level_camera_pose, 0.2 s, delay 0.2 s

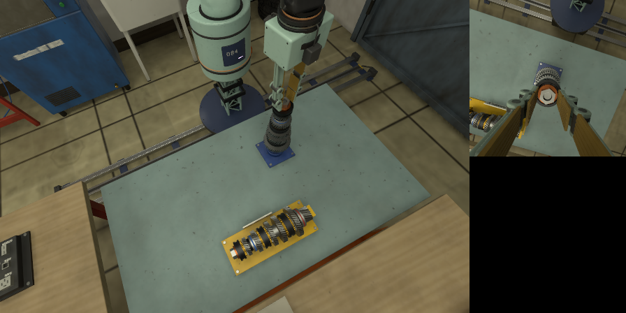R 108 540 449, 0 100 0, 81 0 59, 42. Camera 1618, -7 90 44, 100 7 0
R527635362500600500581500559042

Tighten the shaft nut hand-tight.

R527635362500600500528500596042
